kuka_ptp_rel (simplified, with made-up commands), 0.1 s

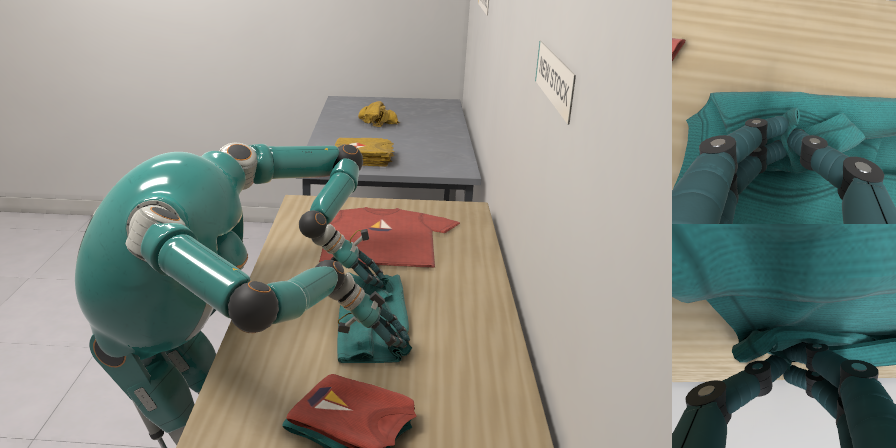R joints 92 56 -80 115 -149 67 173, 588 -83 32, 70 15 -70, -22 98 -1, 0, tips 0 -6 142, 12 7 145, -12 7 145. L joints 95 63 -89 138 -152 97 26, 482 184 41, 71 18 -68, 24 -97 -1, 0, tips 0 11 146, 12 -5 147, -12 -4 146. Torso joints 408. Base. Camera 791 -1546 945, -22 89 -39, 97 24 1

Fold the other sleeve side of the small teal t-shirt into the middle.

R: PTP_REL {A1 -0.04, A2 0.02, A3 0.03, A4 0.22, A5 -0.06, A6 0.17, A7 0.09}
R: SET_thumb({thumb_x 0.0, thumb_y -3.9, thumb_z 2.1})
R: SET_index({index_x 0.0, index_y 2.9, index_z 1.3})
R: SET_middle({middle_x 0.0, middle_y 3.0, middle_z 2.0})
L: PTP_REL {A1 -0.06, A2 -0.03, A3 -0.02, A4 0.17, A5 -0.07, A6 0.17, A7 0.10}
L: SET_thumb({thumb_x 0.0, thumb_y 3.8, thumb_z 1.7})
L: SET_index({index_x 0.0, index_y -3.2, index_z 0.8})
L: SET_middle({middle_x 0.0, middle_y -3.1, middle_z 1.4})
